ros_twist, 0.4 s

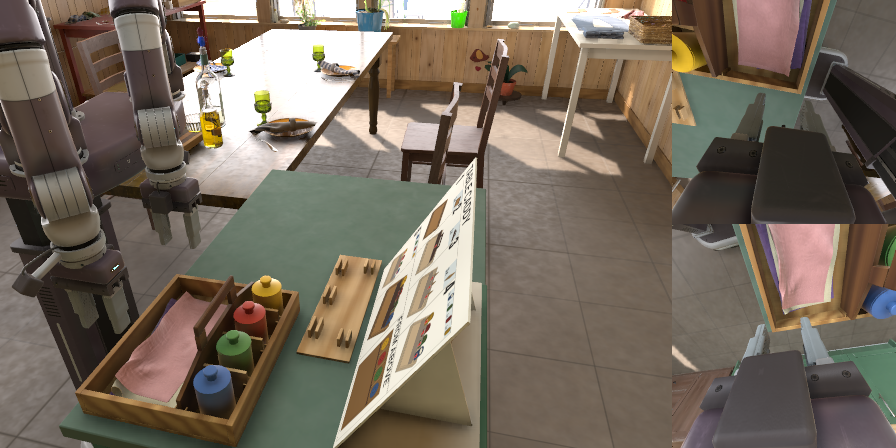R 263 -395 1005, 0 0 -100, 100 -3 0, 46. L 271 -163 1010, 0 -2 -100, -100 2 0, 51. Base. Camera 760 -899 1538, -20 83 -52, 97 22 -2

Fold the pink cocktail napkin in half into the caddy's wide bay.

right_twist: {linear: {x: -0.030, y: -0.114, z: 0.056}, angular: {x: 0.00, y: -0.01, z: 0.00}}
right_gripper: {position: 0.062}
left_twist: {linear: {x: -0.009, y: 0.156, z: 0.043}, angular: {x: 0.00, y: -0.02, z: 0.00}}
left_gripper: {position: 0.063}
cmd_vel: {linear: {x: 0.000, y: 0.000}, angular: {z: 0.000}}
